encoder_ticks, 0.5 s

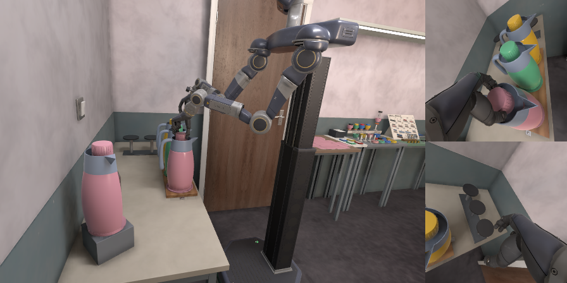R joints 17 38 56 83 -16 -71 -26, 403 -602 350, 0 1 -100, 65 -76 -1, 68, tips 15 5 124, 24 89 125, 6 88 125, -10 40 66, -21 39 60. L joints -39 32 9 70 9 -66 -24, 496 -130 314, 1 0 -100, -60 80 0, 53, tips 15 -12 124, 24 -80 125, 6 -80 125, -11 -43 56, -22 -42 51. Torso joints 830. Base. Camera 668 1004 635, -28 -92 -29, -96 27 8
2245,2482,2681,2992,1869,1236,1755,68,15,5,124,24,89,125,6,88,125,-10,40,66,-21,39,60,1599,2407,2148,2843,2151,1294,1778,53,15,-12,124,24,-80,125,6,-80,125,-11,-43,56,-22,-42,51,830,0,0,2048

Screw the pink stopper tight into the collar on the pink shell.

2246,2484,2680,2990,1867,1236,1756,68,15,5,124,24,89,125,6,88,125,-10,40,65,-21,39,60,1703,2524,2111,2642,2386,1171,1299,38,16,-46,116,22,-65,123,6,-66,122,-11,-42,56,-21,-41,51,829,0,0,2048
